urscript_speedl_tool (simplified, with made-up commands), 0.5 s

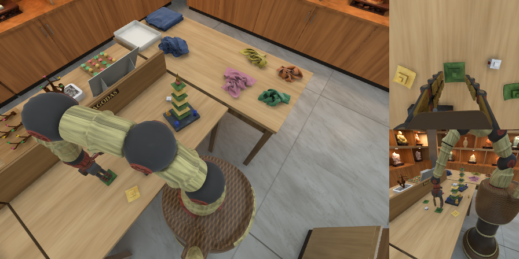R -497 979 276, 2 100 0, -83 2 55, 58. Base. Camera 1832, 1 87 50, 100 -1 0

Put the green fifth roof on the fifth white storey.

speedl(in_tool([0.001, 0.001, 0.017, 0.00, 0.00, 0.00]), a=5)
rq_move(142)
set_base([0.000, 0.000, 0.000])
